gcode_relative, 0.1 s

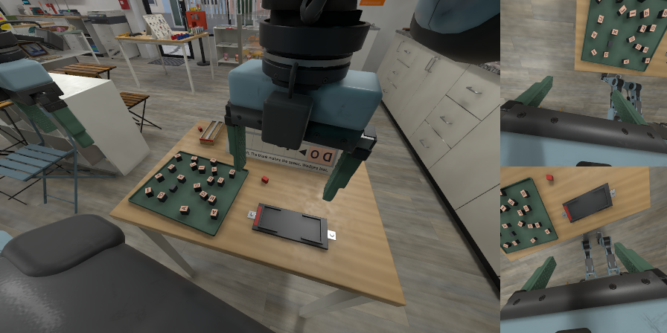R 359 56 279, 0 0 -100, 0 -100 0, 110. L 313 474 257, 0 0 -100, 0 -100 0, 110. Base. Camera 209 35 440, 64 29 -71, 41 -91 0

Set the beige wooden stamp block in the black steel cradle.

M100 (base) 5.2 -3.0 -2.4
